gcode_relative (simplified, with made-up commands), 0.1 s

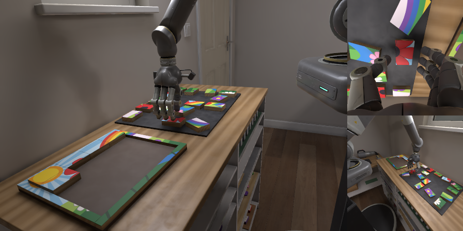R 546 -252 66, 1 3 -100, 38 93 4, 73, tips 0 -49 176, 30 48 178, 0 47 178, -30 47 178. Base. Camera 448 625 385, 10 -93 -36, -99 -7 -8

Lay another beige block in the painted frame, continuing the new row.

G91 G1 X-0.1 Y0.0 Z-3.1 A0.0 B0.0 C0.0 S69.0
M100 (thumb) 0.0 3.4 0.0
M100 (index) 0.0 -3.3 -0.4
M100 (middle) 0.0 -3.4 0.0
M100 (ring) 0.0 -3.4 0.0
